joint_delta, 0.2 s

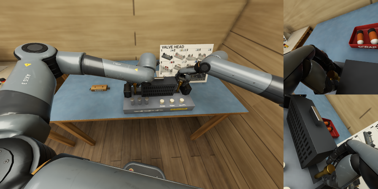R joints 69 68 -67 102 91 -50 -2, 632 -151 944, 0 -2 -100, 63 77 -1, 25, tips 17 26 123, 25 68 125, 6 67 125, -13 40 66. L joints 87 55 -87 116 67 -103 139, 561 140 946, 1 -1 -100, -49 -87 0, 24, tips 17 -26 124, 25 -66 125, 6 -67 124, -13 -40 65. Torso joints 606. Camera 127 14 1358, 65 12 -75, 19 -98 0

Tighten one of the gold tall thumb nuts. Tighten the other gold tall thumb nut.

R500483524460587469356492t500504500i499495500m500496500r500500500 L532476479467565481579492t500495500i500503500m500504500r500500503
